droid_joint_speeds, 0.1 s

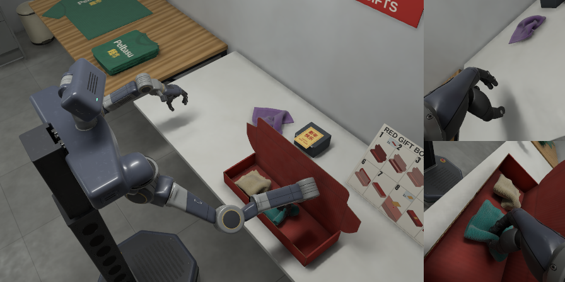R joints 45 67 -63 33 82 -92 -106, 539 -402 33, -1 -16 -99, 0 99 -16, 5, tips 14 32 126, 24 52 126, 6 53 126, -10 43 56, -22 42 51. L joints 74 49 -76 114 36 -77 24, 490 281 144, 9 0 -100, -100 0 -9, 50, tips 15 -14 124, 24 -79 125, 6 -79 125, -10 -40 66, -22 -40 59. Torso joints 582. Base. Camera -96 -964 1382, 35 57 -74, 81 -58 -7

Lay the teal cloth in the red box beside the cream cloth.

[-0.01, 0.00, 0.00, -0.03, 0.00, 0.00, -0.01, 1.00, 0.000, 0.000, 0.000, 0.000, 0.000, 0.000, 0.000, 0.000, 0.000, 0.000, 0.000, 0.000, 0.000, 0.000, 0.000, -0.01, 0.00, 0.00, 0.00, 0.00, 0.00, 0.01, 0.47, 0.000, 0.000, 0.000, 0.000, 0.000, 0.000, 0.000, 0.000, 0.000, 0.000, 0.000, 0.000, 0.000, 0.000, 0.000, 0.000, 0.000, 0.000, 0.00]
